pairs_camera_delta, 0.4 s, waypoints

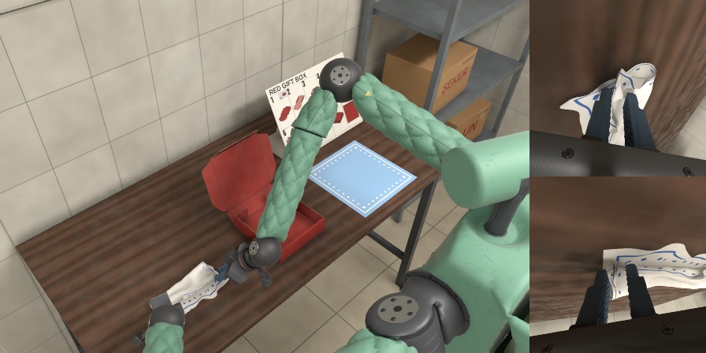R -132 290 1445, -64 43 64, -27 65 -71, 20. L -275 374 1355, -20 12 97, -40 -92 3, 14. Base. Camera 1214, 0 -74 -68

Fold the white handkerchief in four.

R: position x=+15 y=-18 z=-24 rotation rx=-5.7 ry=+5.0 rz=+2.8 | L: position x=+6 y=-8 z=-27 rotation rx=+0.0 ry=+0.1 rz=-0.1 grip=+3 | base forward=+0 left=+0 turn_left=+0.0
